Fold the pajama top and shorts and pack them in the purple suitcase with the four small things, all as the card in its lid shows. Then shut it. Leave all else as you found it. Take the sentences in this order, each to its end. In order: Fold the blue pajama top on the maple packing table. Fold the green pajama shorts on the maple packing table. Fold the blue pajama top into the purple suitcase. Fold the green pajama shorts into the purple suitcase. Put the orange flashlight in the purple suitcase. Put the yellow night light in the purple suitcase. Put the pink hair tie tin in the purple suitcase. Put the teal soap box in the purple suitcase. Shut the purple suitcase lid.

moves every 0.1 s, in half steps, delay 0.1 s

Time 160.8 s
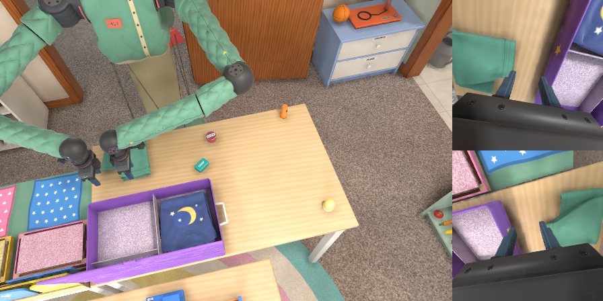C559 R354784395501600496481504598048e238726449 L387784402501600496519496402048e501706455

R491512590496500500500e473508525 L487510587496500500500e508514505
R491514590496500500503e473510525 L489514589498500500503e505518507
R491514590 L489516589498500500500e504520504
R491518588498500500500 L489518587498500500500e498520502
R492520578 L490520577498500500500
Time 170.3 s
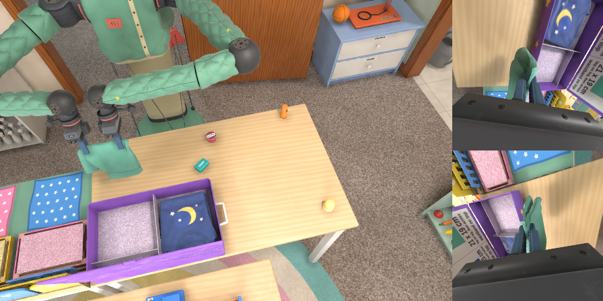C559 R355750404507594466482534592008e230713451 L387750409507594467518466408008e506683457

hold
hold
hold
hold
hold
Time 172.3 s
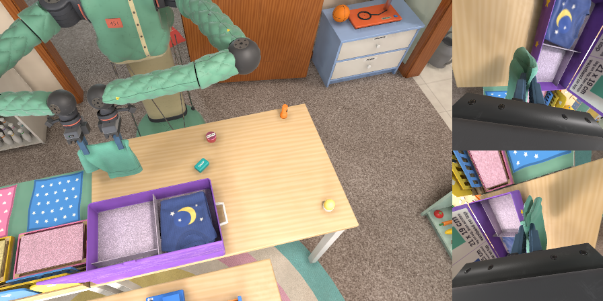C559 R355750404507594466482534592008e230713451 L387750409507594467518466408008e506683457

R509486473498500500500 L509486475498500500500
R516476445 L515478449
R519476428496500500500 L519476430496500500500
R521480416e537496470 L521478416
R519484409496500500500e541496468 L521484408496500500500
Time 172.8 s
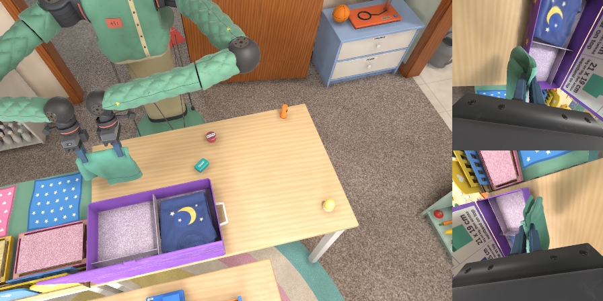C559 R358746391507593465482536592008e235712448 L390746396507594465518465408008e506682457

R519486407e543502468 L521488406
R522490404496500500500e548502467 L522490404496500498500
R522494404494500499500 L521494406494500497500
R520496403 L521498406494500499500e470516483
R522500404494502499500 L522502404e462514480
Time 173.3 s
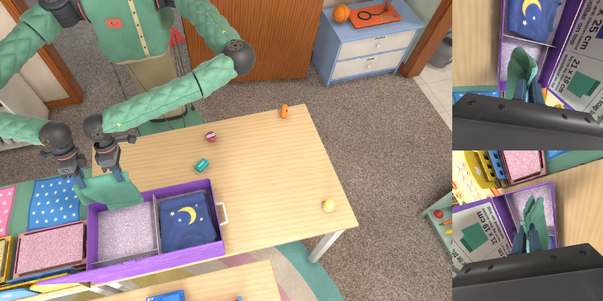C559 R363745364507593463482538591008e246711439 L396745369508593463518462409008e501682454

R521506406 L521508406494500499500e460520480
R521514408494500499500 L521514408492500499500e456528478
R518520417492500499500 L518522419492502499500e456532478
R516530425492500499500 L517530425492500499500e456534480
R514540437492500497500 L514540437494500499500
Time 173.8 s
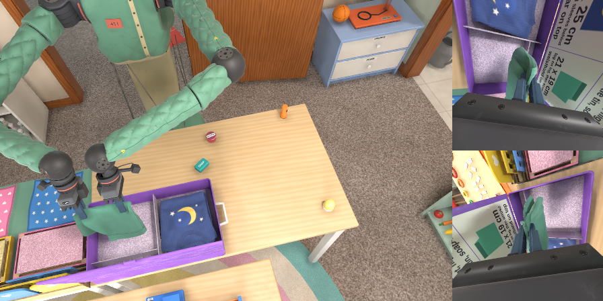C559 R368749338508591460483541590008e259712432 L401750344508591460517459410008e493685450

R511548449 L513546449494500499500
R510556461494500499500 L510558461
R509562469 L507562469496500500500
R506560477496500500500 L506560477496500498500
R506550480496500500500 L506552480494500497500e465540490
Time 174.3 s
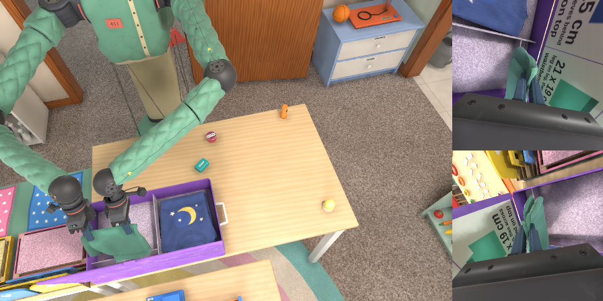C559 R371765325509590457483544588008e267719429 L403765331509590457517456412008e485695447

R504542480496500500500 L506544484e463536488
R506536484496500500500 L506534484496500500500e465536490
R502528496 L504530496e473534493
R501528510 L499530512e480532496
R498532524 L498532524e488532499
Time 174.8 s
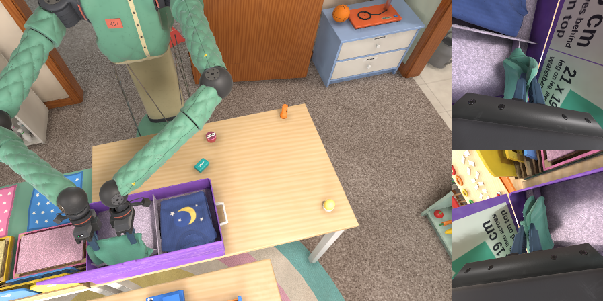C559 R372776321509589455483546587008e270724429 L404777327509589455517454413008e481701446

R495532532 L497532532e492530499
R495532534 L495532534
R495530534 L495530534
R494528536 L494528536
R494522536e495514506 L494524536
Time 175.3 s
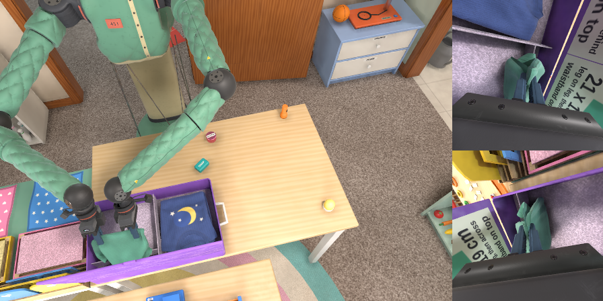C559 R370786329509589455483546587008e266729433 L402786335509589455517454413008e484705448

R494516538 L494516538
R494512540502500500500 L494512542502500500500
R493512546504500500500 L493510546504500502500e498512500
R494512544504500502500 L494510544504500502500
R495504528 L495504526
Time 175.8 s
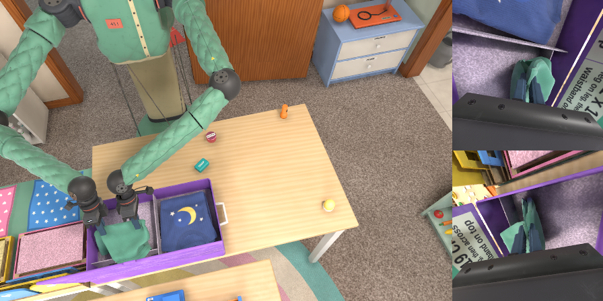C559 R368791341508590457483544588008e259731437 L400791346509590457517456412008e489707450

L499502510
L502498502
hold
R502496502500500500500
hold
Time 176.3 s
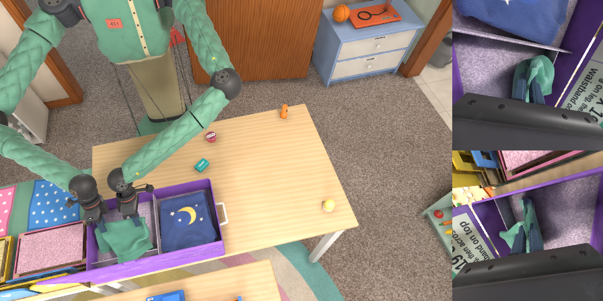C559 R368792342508590457483544588008e259731437 L400792347509590457517456412008e490708450

hold
hold
R496506524504500500500 L498506524504500500500
R492518543508500501500 L494518544510500501500
R491528551514500503500 L491528551514500503500
R493532550516500504500 L491532549516500504500
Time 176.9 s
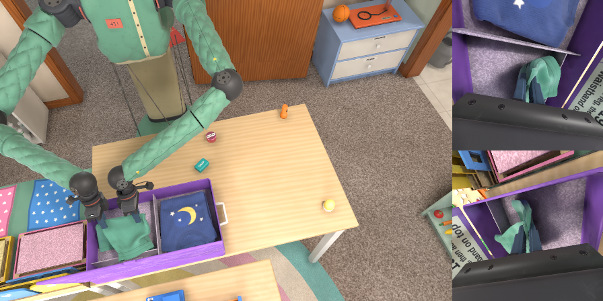C559 R367795348508592461483540590008e257732438 L399795353508592462518461410008e490709450

R494534544518500504500e512512497 L493536546518500504500
R492536541520500504500e515510495 L494536542520500504500
R494534536522500504500 L494534538520500504500
R495532534522500504500 L495530534520500504500e478528496
R497526530518500504500 L497526528518500504500e478524496
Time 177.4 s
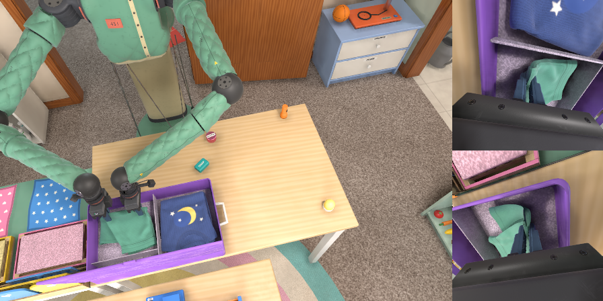C559 R365805359505598479482522596008e256735439 L397805364505598478519478404008e491716452

R498520524514500503500 L498520524516500504500
R498512516510500503500 L498512518510500503500
R499506512 L501506512
L501500506502500500500
R502498504
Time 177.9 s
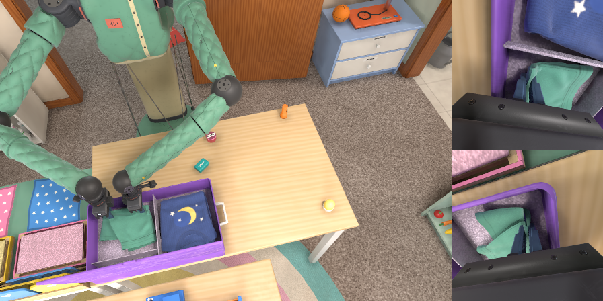C559 R364810363503599488481513597008e258736439 L396810369503599488519487403008e490719452

hold
L502498502
R500496502502500500506 L502498502500500500506
L502498504502500500500
R502496504504500502515 L500496504506500503514
R501496506508500503500 L500496504508500503500
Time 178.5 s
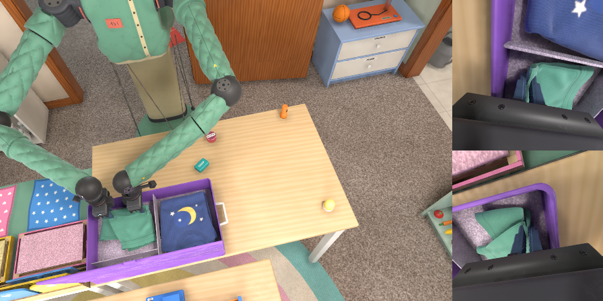C559 R364810363503599488481512598008e258737439 L396810369503599488519488403013e489719452

R502496504510500501521 L502496504510500501506
R500496504510500501500 L501496506510500501500
R500496504510500503500 L500496504510500503500
R502494504508500503500 L499494506508500503500
R502490504506500503500 L501490506506500501500
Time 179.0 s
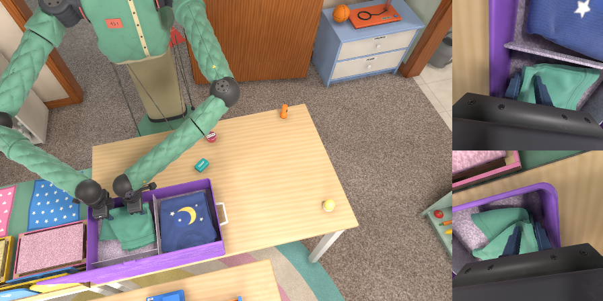C559 R364810364501600497481503598029e260736438 L396810369501600497519497402028e488720451

R499482506 L501482506
R499470508 L499470506
R499458506 L499458506
R502444504 L500444504e495478493
R502430502 L502432500e497470494
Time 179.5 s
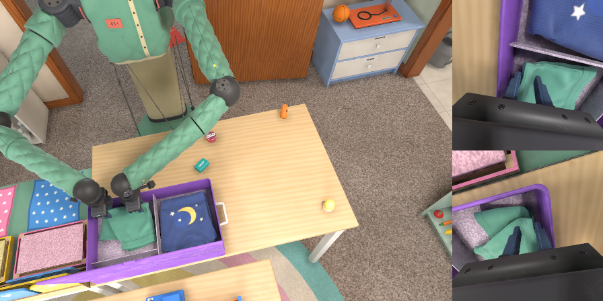C559 R363804365500600500481500598029e260734437 L395805370501600500519500402028e489718451

R502420498 L502420498e497470494
R503414494 L503414494e495466493
R503418492 L505420492
R503446494 L505446494
L502480500
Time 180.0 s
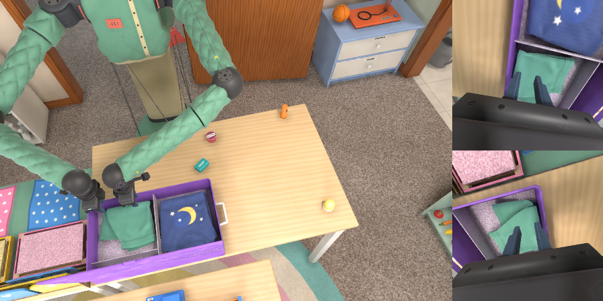C559 R364784363500600499481501598029e259726435 L396784369501600500519500402028e491707450

hold
hold
R502496502
B503501500
B507504500
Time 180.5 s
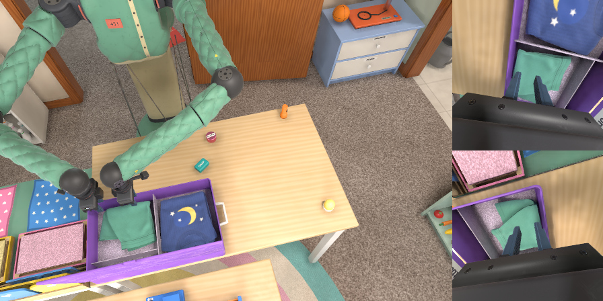C559 R364782363500600500481500598029e259725435 L396782368501600500519500402028e491706450

B512508499
B516511499
B519512500
B521513500
B521514500
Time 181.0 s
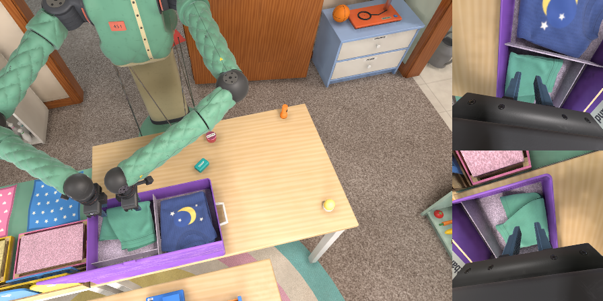C559 R369782357500600500481500598029e265725429 L402783362501600500519500402028e497706444

B520513500
B518511500
B515509500
B510506500
hold
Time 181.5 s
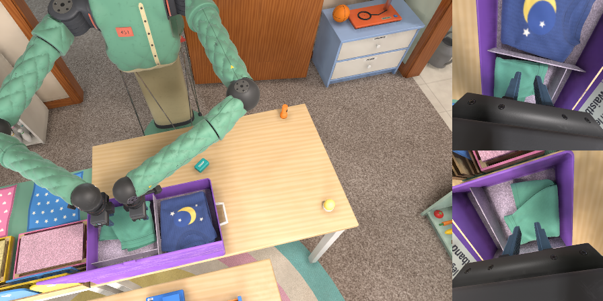C559 R377782348500600500481500598029e272725420 L409782353501600500519500402028e505706435

hold
hold
hold
hold
R497496508500496500500 L522496518498492502500
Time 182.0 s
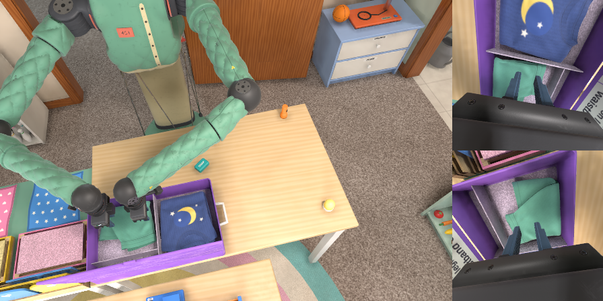C559 R378782347500600499481501598029e273725419 L410782353501600500519500402028e506706434

R488492515502490500500 L540490538498482502503
R486488521502484500500 L547486549498480502500
R488486523500480500503 L547484551496480502500
R486490523500476500500 L549488551496480502500e551502529
R488492523500470500500 L551490551498480504500e555500534
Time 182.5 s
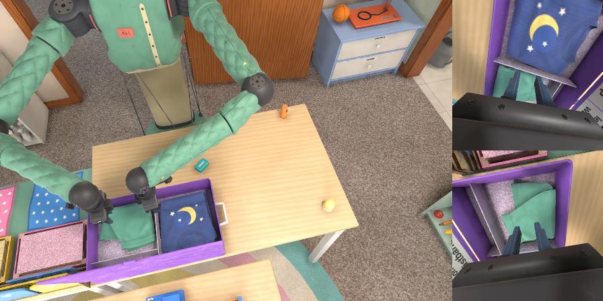C559 R375780351500600500470500596032e269724421 L420780362500600497533498406031e519705441

R488492525500466500500 L555490552498478504500e555502536
R485492529500464500500 L559488554498478502504
R487490533500464500500 L557488556498480502500
R484490539500464500505 L560488560498480502505
R484492539500466502500 L560488560498480502500
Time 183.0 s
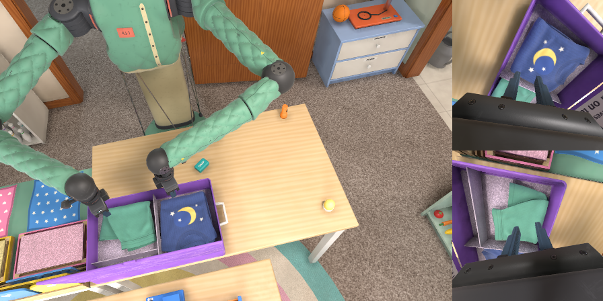C559 R371779358500600500442500581032e263722424 L435778376498600494551496414032e537703453

R484492541500464500508 L564488563498480502500e555498552
R484492543500464500500 L564490563500480504500e555498556
R484492543500464500503 L564490563498480504500e556500562
R486492543502462500500 L568490565498480502500
R486492543502464500500 L570490567498480502503
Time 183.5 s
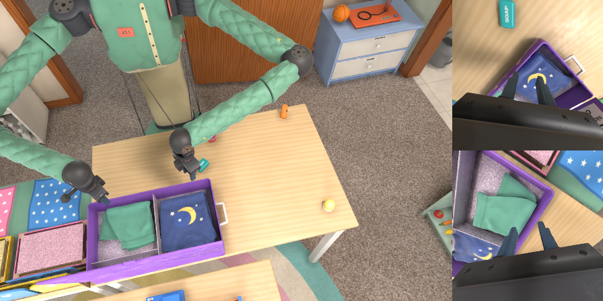C559 R367778369500600500418500557043e255720429 L452775392497600491567495426036e556702470

R488494541500464500500 L570490569498480502500
R488494539500464500505 L570492567498480502505
R488494537500464500500 L572492569498478502500e548496581
R489494535500464500500 L572492569498478502500e546494585
R491496531500464500500 L570492567498480502500e542496586
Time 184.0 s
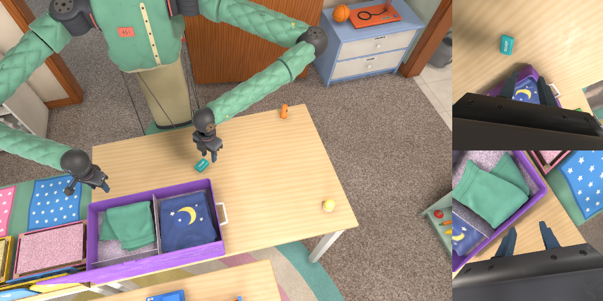C559 R363776379500600500403500525048e249719434 L471773410497599487580495441041e572701494

R493498527500464500505 L570494569498480502500e539498592
R494498523502464500500 L571496571498480502500e537498598
R494496522502464500500 L570496569498480502503e531494595
R496498522500464500500 L571498571498480502500e528496603
R496498522500464500504 L568498569498480502504e522494601
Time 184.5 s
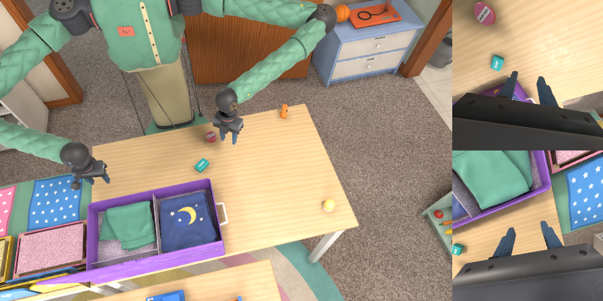C559 R361776386500600500400500490053e245717437 L491772429498599484590495458041e584699523

R496496522500464500500 L570500569498480502500
R494498522500464500500 L568502569498480502500
R494498520500464500500 L568502567498480502500
R494498520500464500503e498494500 L564502565498480502503
R494498518500464500500e496490500 L564506565498480502500
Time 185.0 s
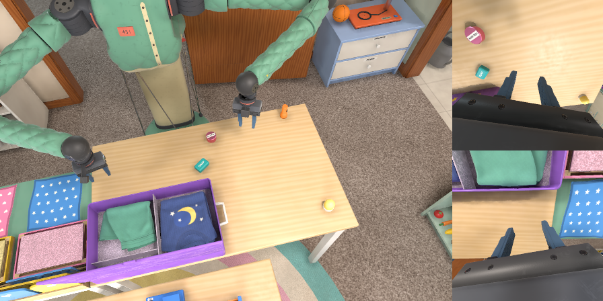C559 R360776392500600500410500457057e243716438 L511773447499598481597496476045e589697555

R494498518500464500500 L562508562496480502500
R494498518500464500500 L560508560496480502500
R494500518500464500504 L560508562498478502500
R494500516500466500500 L558512560498480502500
R494498516500464500500 L557514558498480502503
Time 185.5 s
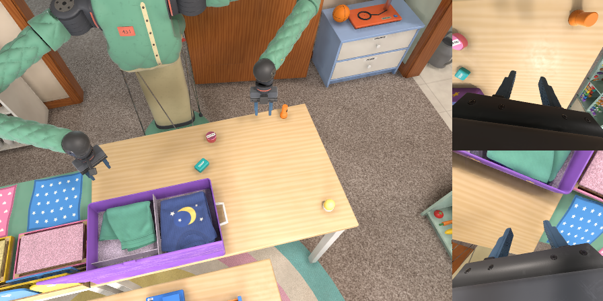C559 R359776396500600500430499428064e241714440 L528776464501598478600498496048e586693584

R495498514502464500500e502500498 L553516553498480502500e481492568
R495498512502464500503e500496498 L551518553498480502504
R497498512500464500500 L551520551498480502500
R497496510500464498500 L547522549498484500500
R495498508500464498500 L545524549498490500500
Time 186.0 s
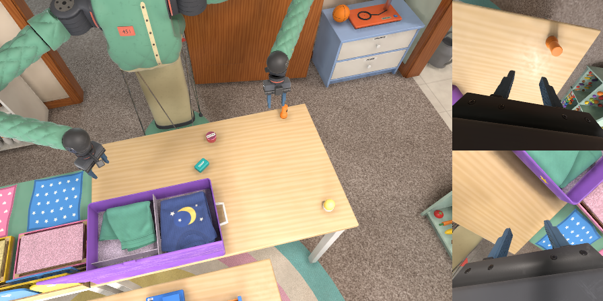C559 R359776400499600500459500409067e240713441 L544781479503597477599500515052e580689606

R495498508500466500503 L540526546
R497498508500464500500 L538528542e487496531
R497498506500466500500 L533526535
R498500504500480500500 L518516522
hold
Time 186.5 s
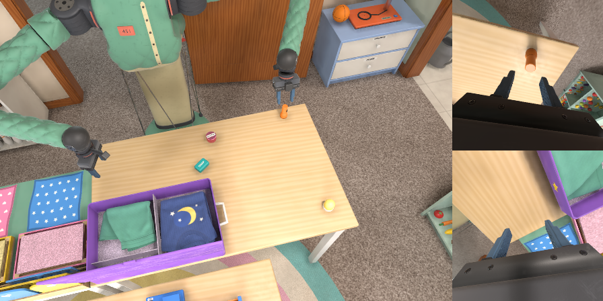C559 R358776401500600500492500400070e239712441 L556789490504597476598501519052e575686618

hold
hold
hold
R498496502
L498496502
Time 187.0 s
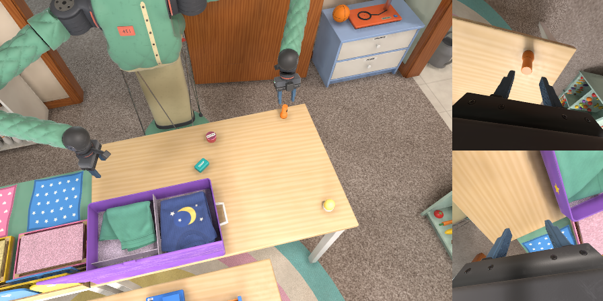C559 R358776402500600500494500400070e239712441 L556790491504597476598501519052e575686618

hold
hold
L496510500500500500496
L494524497
L494532497
L494532497500500498496
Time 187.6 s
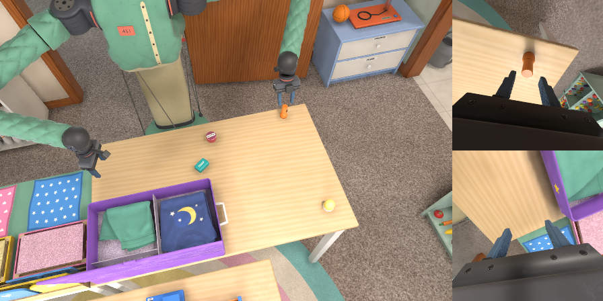C559 R358776401500600500494500400070e239712441 L556794491504597476598501519048e576686616

L496528498
L498524498500500500496
L498514500
L498508502
L498502502
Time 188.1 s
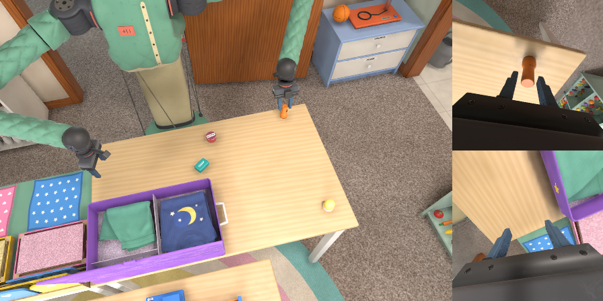C559 R358776401500600500494500400070e239712441 L556801490504597476598500519039e578687611

hold
L498496502500500500496
hold
L498498502500500500496
hold
